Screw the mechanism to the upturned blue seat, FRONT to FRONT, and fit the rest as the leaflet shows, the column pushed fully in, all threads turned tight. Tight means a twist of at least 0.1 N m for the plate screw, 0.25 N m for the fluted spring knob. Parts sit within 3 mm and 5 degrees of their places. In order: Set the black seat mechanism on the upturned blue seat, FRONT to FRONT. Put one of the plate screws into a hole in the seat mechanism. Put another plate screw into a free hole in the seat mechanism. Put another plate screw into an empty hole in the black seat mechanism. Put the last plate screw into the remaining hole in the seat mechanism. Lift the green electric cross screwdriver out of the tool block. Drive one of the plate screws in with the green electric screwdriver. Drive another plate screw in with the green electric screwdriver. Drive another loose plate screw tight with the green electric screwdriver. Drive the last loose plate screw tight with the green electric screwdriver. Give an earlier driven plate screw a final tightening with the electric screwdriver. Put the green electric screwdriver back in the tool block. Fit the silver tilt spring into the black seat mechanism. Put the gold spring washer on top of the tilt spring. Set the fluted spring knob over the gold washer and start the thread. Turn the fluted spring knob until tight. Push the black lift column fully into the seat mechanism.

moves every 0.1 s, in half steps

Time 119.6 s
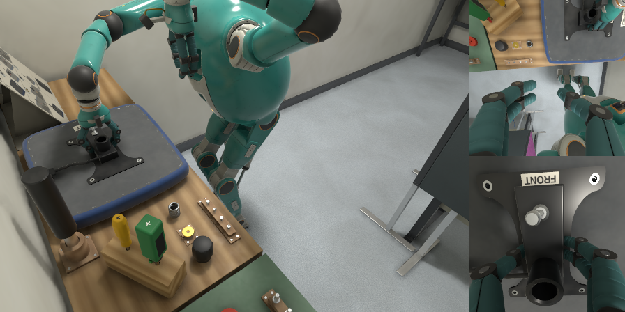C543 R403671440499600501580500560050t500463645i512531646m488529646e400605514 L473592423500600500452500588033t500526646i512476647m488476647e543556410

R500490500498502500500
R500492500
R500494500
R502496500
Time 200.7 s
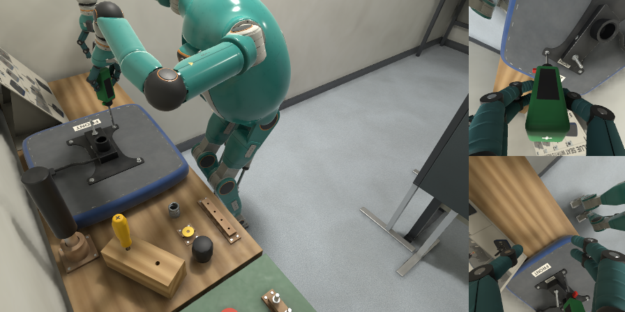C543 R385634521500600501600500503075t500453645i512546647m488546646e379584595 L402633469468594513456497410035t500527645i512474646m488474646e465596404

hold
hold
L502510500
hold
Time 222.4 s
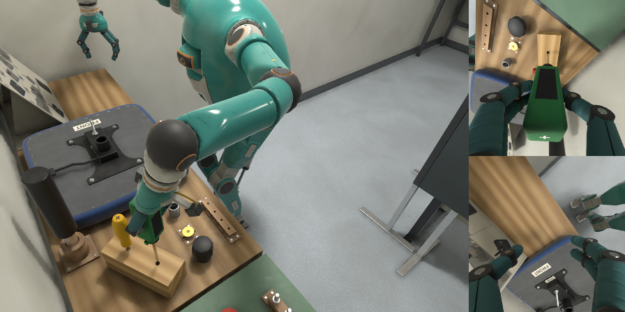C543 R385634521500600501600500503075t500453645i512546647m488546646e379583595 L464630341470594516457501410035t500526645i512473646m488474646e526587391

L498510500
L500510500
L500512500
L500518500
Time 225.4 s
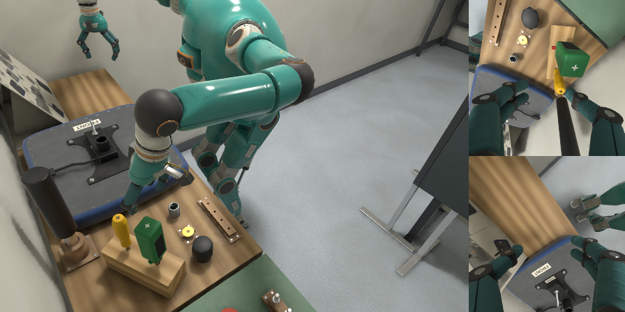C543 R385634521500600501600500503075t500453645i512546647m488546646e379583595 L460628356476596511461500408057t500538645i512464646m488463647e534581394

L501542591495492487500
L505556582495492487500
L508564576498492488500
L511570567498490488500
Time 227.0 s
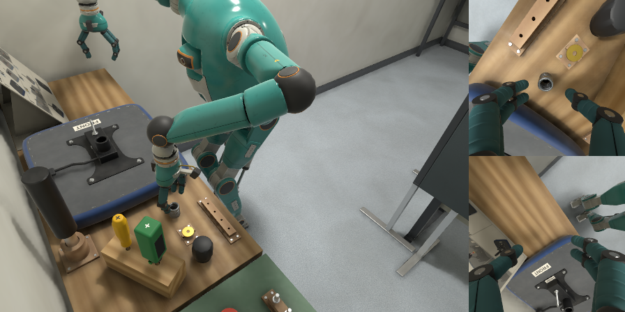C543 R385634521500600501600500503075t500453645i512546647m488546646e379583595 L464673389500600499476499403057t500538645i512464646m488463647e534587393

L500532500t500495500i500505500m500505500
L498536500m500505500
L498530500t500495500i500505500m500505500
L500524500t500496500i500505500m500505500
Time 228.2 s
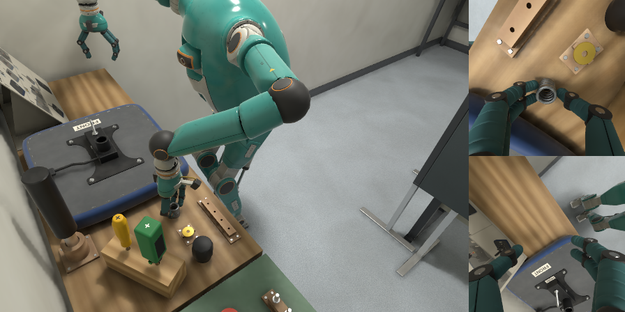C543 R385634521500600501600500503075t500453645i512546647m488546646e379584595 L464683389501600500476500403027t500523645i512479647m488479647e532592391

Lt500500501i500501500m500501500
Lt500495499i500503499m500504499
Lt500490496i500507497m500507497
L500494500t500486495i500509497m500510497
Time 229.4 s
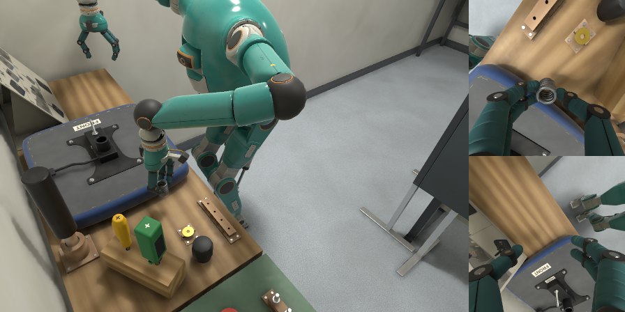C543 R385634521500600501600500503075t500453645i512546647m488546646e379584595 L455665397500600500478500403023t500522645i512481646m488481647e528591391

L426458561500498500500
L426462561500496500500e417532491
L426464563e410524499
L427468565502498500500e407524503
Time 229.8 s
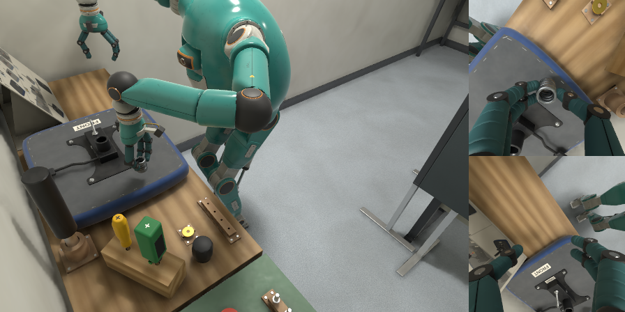C543 R385634521500600501600500503075t500453645i512546647m488546646e379584595 L438656410500600499480499402023t500522645i512481646m488481647e510598389

L426468563500496500500e404518510
R500504500500500498500 L427476565
L423468565500498502500
L425474565
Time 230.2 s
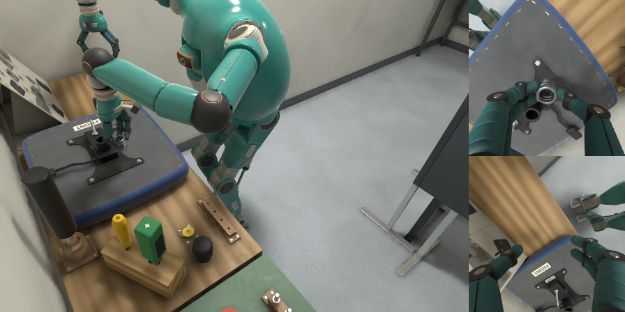C543 R385634520500600500600500503075t500453645i512546647m488546646e379584595 L421649425500600500482500402023t500522645i512481646m488481647e488602392

L425476565500496500500
L427476567
L427478567500498502500e419472546
L432482562500498502500e431466545
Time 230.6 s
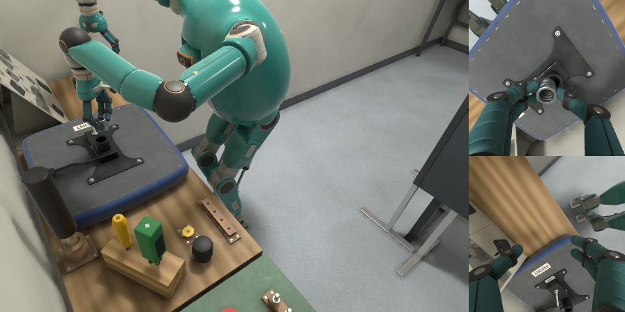C543 R385634521500600500600500503075t500453645i512546647m488546646e379584595 L405644439500600499484499401023t500522645i512481646m488481647e468600402

L441484554
R500500500 L453492543500498500500
L464498533
L481500518
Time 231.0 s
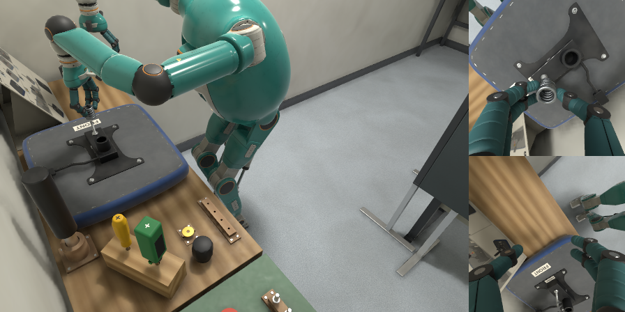C543 R385634521500600500600500503075t500453645i512546647m488546646e379584595 L394642449501600499485499401023t500522645i512481646m488481647e456597411

L495500505
hold
hold
L500510502
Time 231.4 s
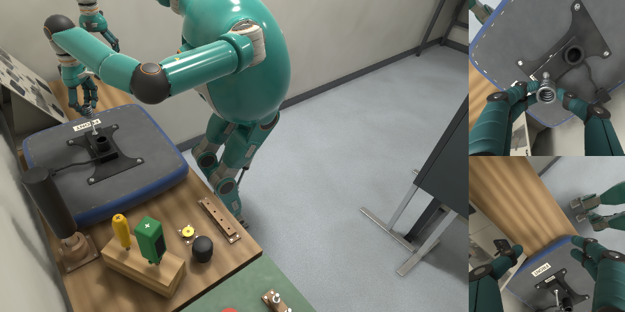C543 R385634521500600500600500503075t500453645i512546647m488546646e379584595 L393642450500600499485499401023t500522645i512481646m488481647e456597412

L499520504500500502500
L498528502
L500530500
L502538500
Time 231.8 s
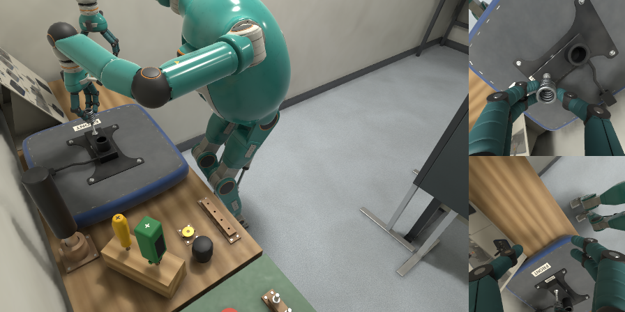C543 R385634521500600500600500503075t500453645i512546647m488546646e379584595 L393648451499600499485499401023t500522645i512481646m488481647e456600411

L500544500
L500542500
L500538500
L500528500
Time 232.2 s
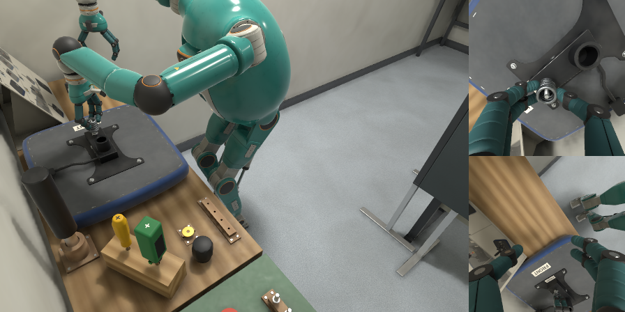C543 R385634521500600500600500503075t500453645i512546647m488546646e379584595 L393657451499600499485499401023t500522645i512481646m488481647e457605411

L500518500
L500510500
L500508500
hold
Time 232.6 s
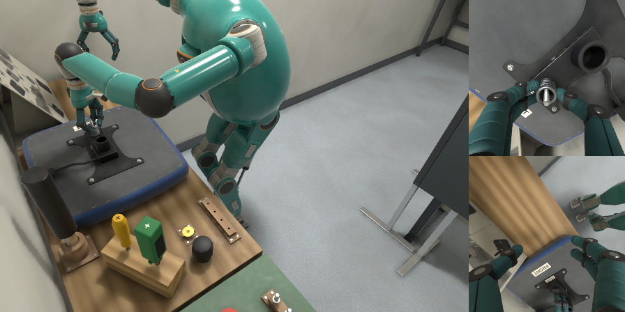C543 R385634521500600500600500503075t500453645i512546647m488546646e379583595 L393660451499600499485499401023t500522645i512481646m488481647e457606411

hold
Lt500490497i500507498m500508497
L500500500500502500500t500497499i500502499m500503499
Lt500501500i500499500m500499500
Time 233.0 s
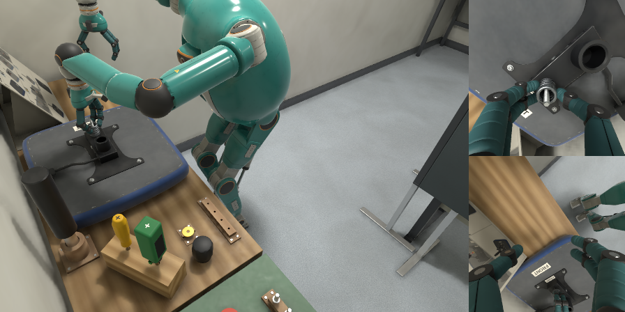C543 R385634521500600500600500503075t500453645i512546647m488546646e379584595 L393660451499600499484499401025t500523645i512481646m488481647e457607411

Lt500502500i500498500m500498500
Lt500503500i500497500m500497500
L500498500t500504500i500496500m500496500
L500486500t500512500i500487500m500486500
L500470500500498500500t500509500m500488500
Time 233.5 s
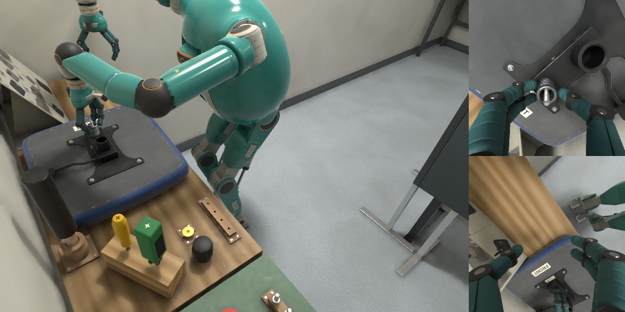C543 R385634521500600500600500503075t500453645i512546647m488546646e379584595 L393659451499600499484499401036t500528645i512475646m488475647e457606411

L500454500
L504446497
L524456477500498500500
L551474456500496500500
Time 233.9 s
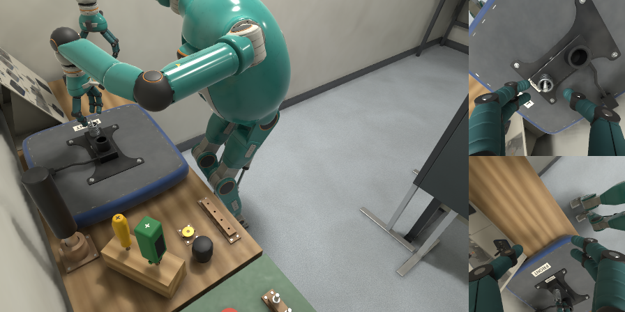C543 R385634521500600500600500503075t500453645i512546647m488546646e379583595 L395649449499600499486499401051t500534645i512466646m488466647e459601409

L568494440500492498500
L577508433502490498500
L578518428502490500500
L578522428500490500500
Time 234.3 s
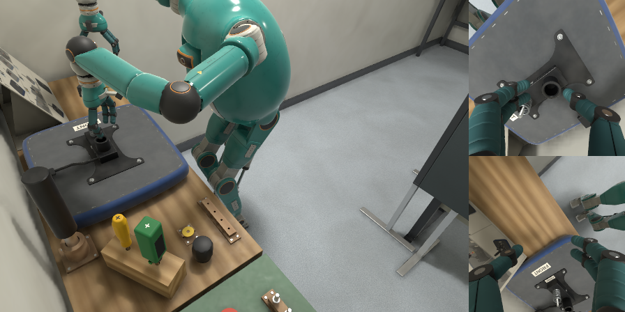C543 R385634521500600500600500503075t500453645i512546647m488546646e379584595 L411650434499600500493500400051t500534645i512466646m488466647e476601397

L576522429500490498500
L576524429500488498500
L576526429500488500500
L576526429500490500500
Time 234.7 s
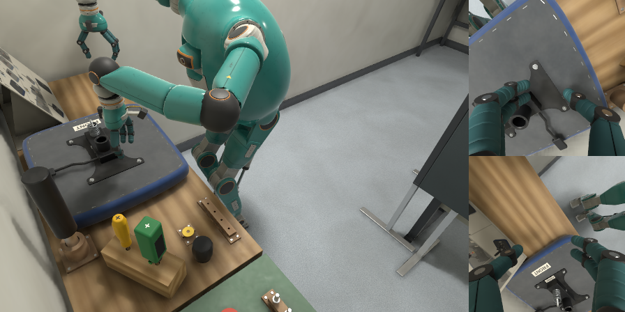C543 R385634521500600500600500503075t500453645i512546647m488546646e379584595 L429655418499600500501500400051t500534645i512466646m488466647e498599390

L574528429500490500500
L572528429500488500500
L574530427500488498500
L574530427500490498500
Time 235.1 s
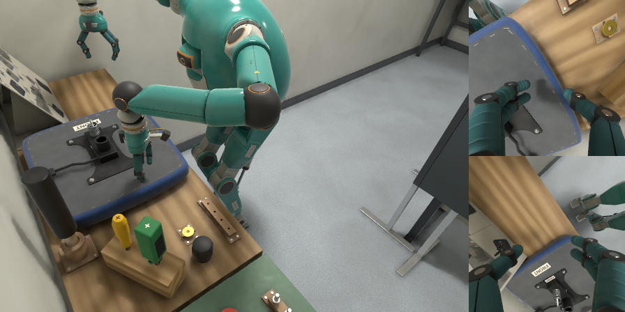C543 R385634521500600500600500503075t500453645i512546647m488546646e379584595 L445662402500600500510500400051t500534645i512466646m488466647e519594389

L574530429500490500500
L572532429500488500500
L572534428500488500500
L570534428500490500500
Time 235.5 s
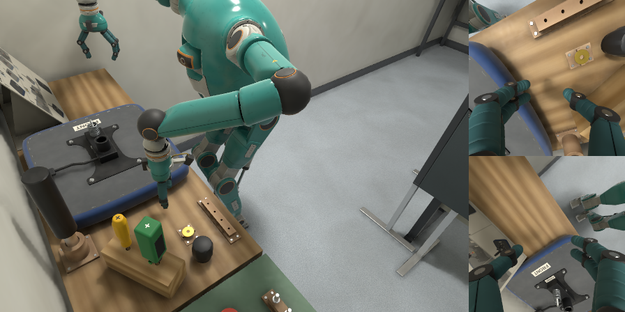C543 R385634521500600500600500503075t500453645i512546647m488546646e379584595 L462669387500600500518500402051t500534645i512466646m488466647e533586393

L563534435498490500500
L557532445498492500500
L545530457500494500500
L531528468
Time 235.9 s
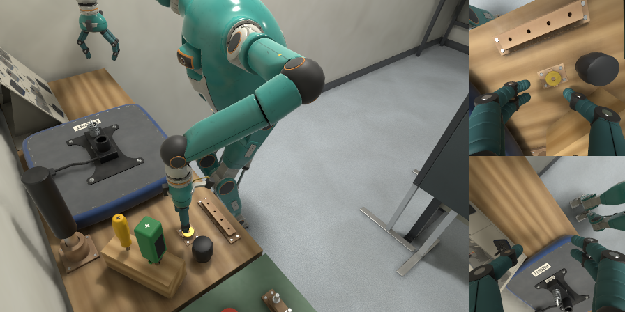C543 R385634521500600500600500503075t500453645i512546647m488546646e379584595 L475676374499600500524500403051t500534645i512466646m488466647e538583395

L515518483
L505506495
hold
hold
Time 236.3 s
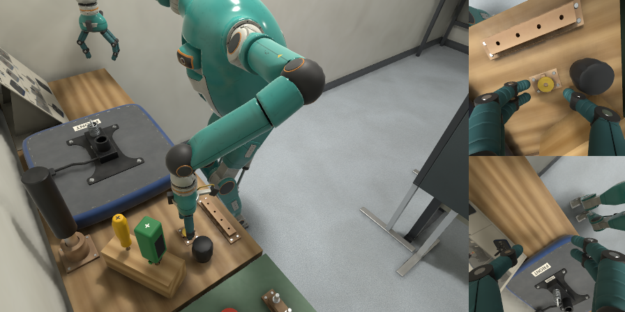C543 R385634521500600500600500503075t500453645i512546647m488546646e379584595 L477678372500600500524500403051t500534645i512466646m488466647e538583395

L498518500t500496500i500504500m500505500
L498534500500500498500t500495500i500505500
L500536502t500495500m500505500
L500526500t500495500i500505500m500506500
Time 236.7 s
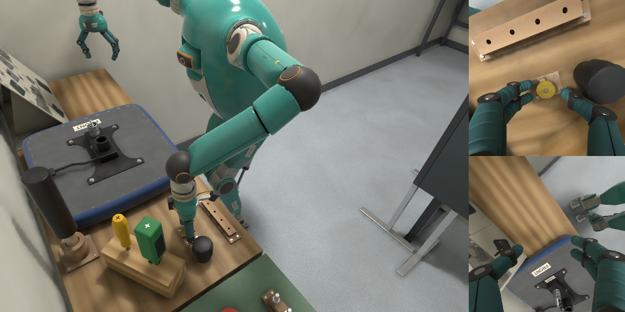C543 R385634520500600500600500503075t500453645i512546647m488546646e379584595 L477685372501600500524500403042t500530645i512470647m488471647e537586394

L500516500t500495500i500505500m500506500
L500510500498498500500t500495500i500505500m500506500
Lt500495500i500505500m500506500
Lt500495500i500505500m500506500
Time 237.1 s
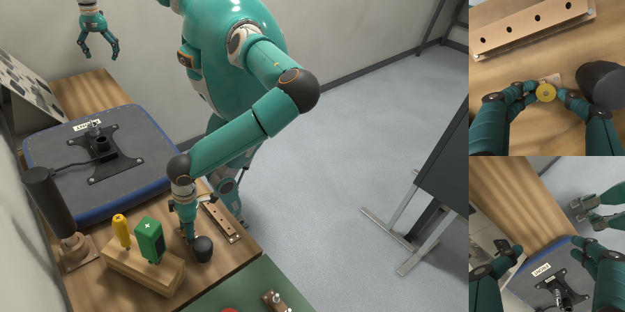C543 R385634521500600500600500503075t500453645i512546647m488546646e379583595 L477686372500600499525499403030t500524645i512476646m488478647e536588393

Lt500495500i500505500m500506500
Lt500495500i500505500m500506500
Lt500499500i500501500m500502500
Lt500496498i500502499m500504498
Lt500493497i500504498m500506497
L500500500t500490497i500506498m500507497
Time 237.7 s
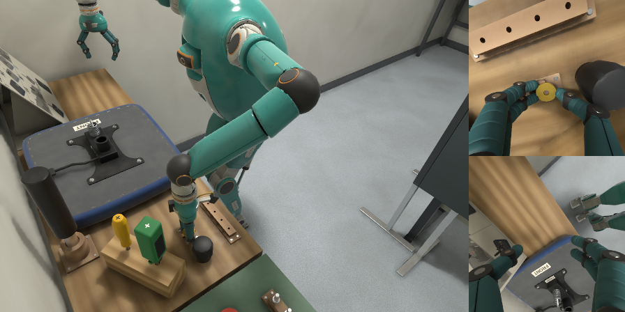C543 R385634521500600500600500503075t500453645i512546647m488546646e379584595 L477686372500600499525499403025t500521645i512479646m488481647e536588393

L500494500t500491497
L500484500
L498472500
L496462503
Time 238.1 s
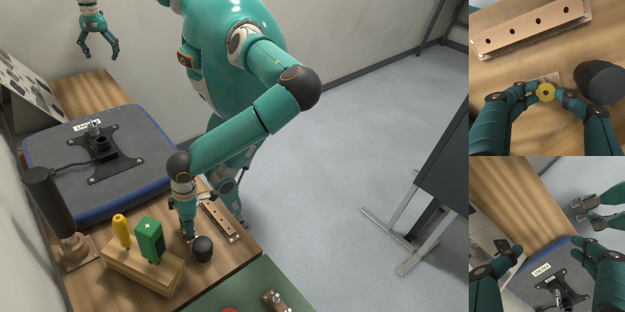C543 R385634521500600500600500503075t500453645i512546647m488546646e379584595 L477683372500600499525499403024t500520645i512479646m488481646e537586394

L481458518502502500500
L464458533
L446460549500504500500
L436460559500508498500e471512489
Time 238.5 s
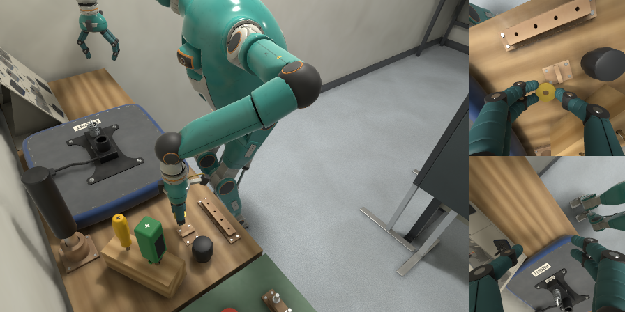C543 R385634521500600500600500503075t500453645i512546647m488546646e379584595 L469674379500600499523499403024t500520645i512479646m488481646e536585394

L432462562500508498500
L429464564500508500500
L431466564500508500500
L429466564500508500500
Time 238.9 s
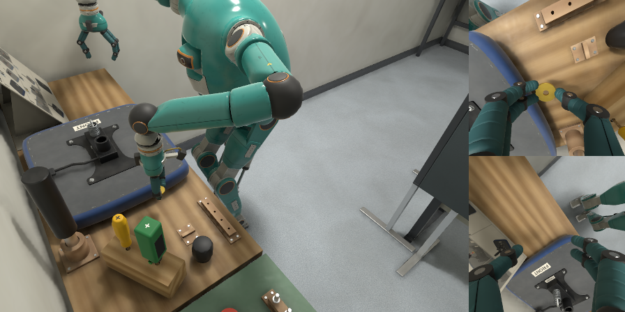C543 R385634521500600500600500503075t500453645i512546647m488546646e379584595 L453665393501600499517499401023t500520645i512479646m488481646e526590390

L429468564502508502500
L429470566502508500500
L429470566500508500500
L427470565500508500500e411518504
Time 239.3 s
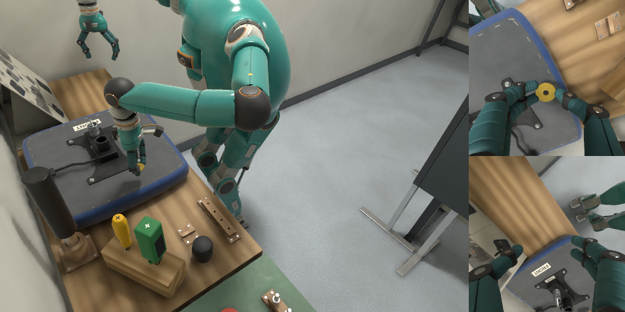C543 R385634521500600500600500503075t500453645i512546647m488546646e379584595 L437658407501600499511499401023t500520645i512479646m488481646e509597389

L429472564500508500500e414512508
L427474567500508502500
L429476566500508500500
L427472565500508500500
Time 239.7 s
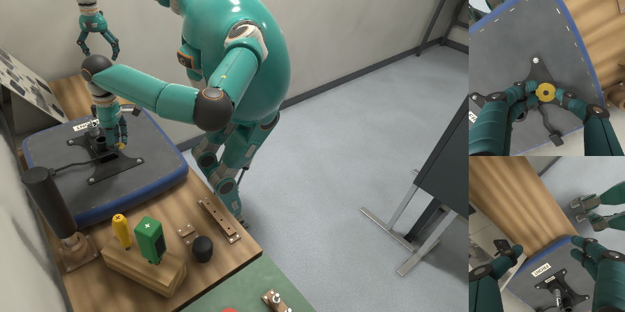C543 R385634521500600500600500503075t500453645i512546647m488546646e379584595 L421652422500600499505499400023t500520645i512479646m488481646e489600392

L427478567500508500500
L427480569500508502500
L427482569500508502500
L429484564500508500500
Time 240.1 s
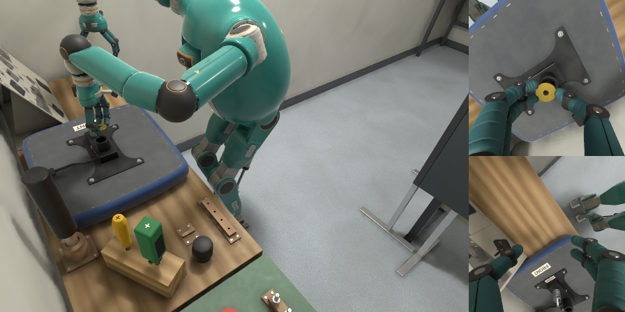C543 R385634521500600500600500503075t500453645i512546647m488546646e379584595 L405648437500600499499499400023t500520645i512479646m488481646e469601401

L434488559500506500500
L441496554500506502500
L455506543
L469514530
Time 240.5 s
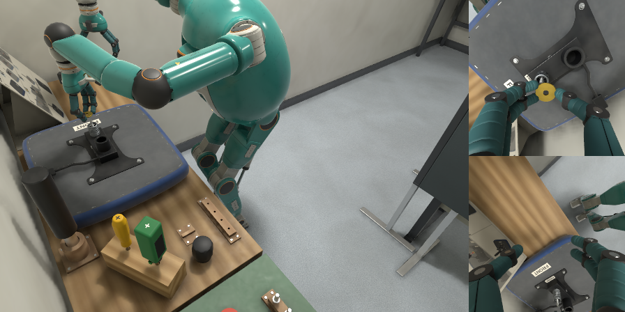C543 R385634521500600500600500503075t500453645i512546647m488546646e379584595 L392647449500600499494499400023t500520645i512479646m488481646e455600412

L483512515
hold
hold
hold
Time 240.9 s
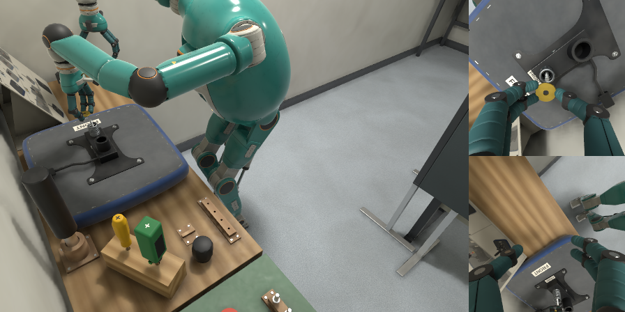C543 R385634521500600500600500503075t500453645i512546647m488546646e379584595 L390648451500600499494499400023t500520645i512479646m488481646e454601414

L510504498502502500500
L516508497502502502500
L515512495
L510514498
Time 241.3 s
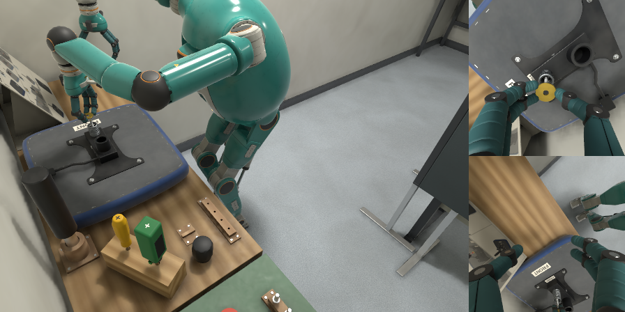C543 R385634521500600500600500503075t500453645i512546647m488546646e379584595 L392650450499600500493500400023t500520645i512479646m488481646e456602411

L504514499
L502512500
hold
L500502500
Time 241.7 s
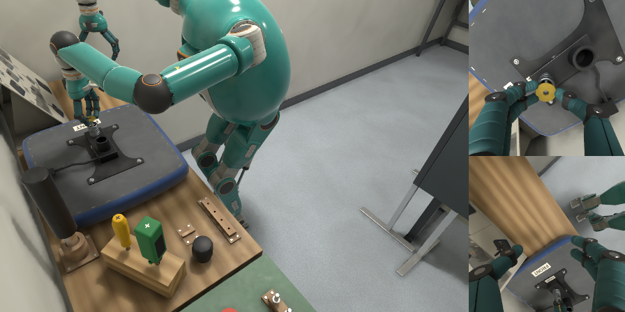C543 R385634521500600500600500503075t500453645i512546647m488546646e379584595 L393652450499600500493500400023t500520645i512479646m488481646e457603411

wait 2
L498500500
L498502500
L498506500
L500508500
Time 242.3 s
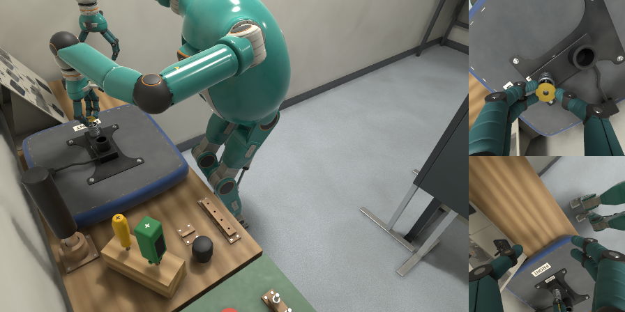C543 R385634521500600500600500503075t500453645i512546647m488546646e379584595 L392653450499600500493500400023t500520645i512479646m488481646e456604411

L500510500
L500512500
L500514500
L500516502t500497499i500501500m500505499
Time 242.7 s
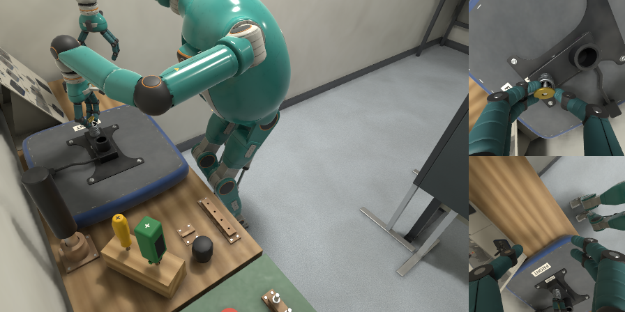C543 R385634521500600500600500503075t500453645i512546647m488546646e379584595 L392655450499600500493500400019t500518644i512484645m488481646e456605411

L500514502t500498500i500499501
L502514500t500497499
Lt500495499i500498502
Lt500494498m500504499
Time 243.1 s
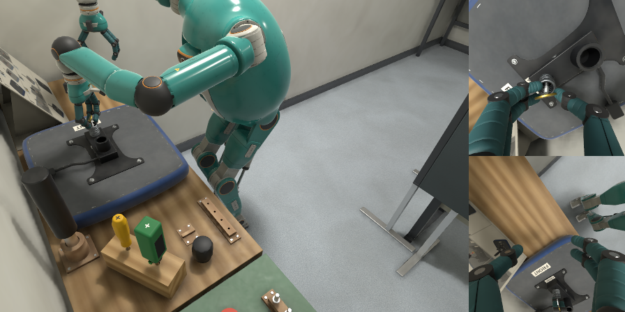C543 R386634521500600500600500503075t500453645i512546647m488546646e379584595 L392656451499600500493500400018t500519645i512486644m488483646e456605411

Lt500493498i500498502m500505499
hold
Lt500493498i500499502
L502506498i500500502m500506499
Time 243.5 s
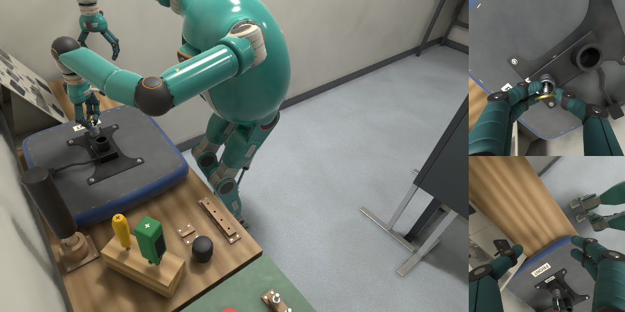C543 R385634521500600500600500503075t500453645i512546647m488546646e379584595 L392656450499600500493500400017t500518645i512486643m488483646e456605411

L502500498
L500496500
L500490500
L498488500i500501500m500508498
